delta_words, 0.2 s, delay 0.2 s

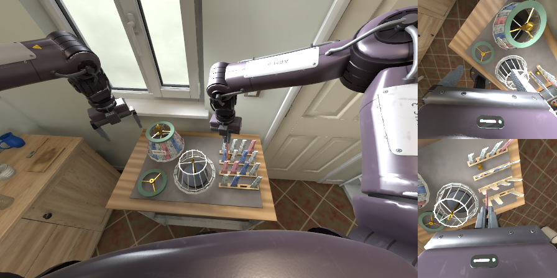R 78 468 369, 14 99 -1, 94 -14 -31, 4. L -332 407 366, 0 100 0, 81 0 58, 110. Base. Camera 807, 0 78 62, 100 0 0

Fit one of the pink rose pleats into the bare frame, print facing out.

R left 77 down 47 away 15 tipnear 5 ccw 30 tipright 3 close 4 L left 1 tipaway 0 B500500500
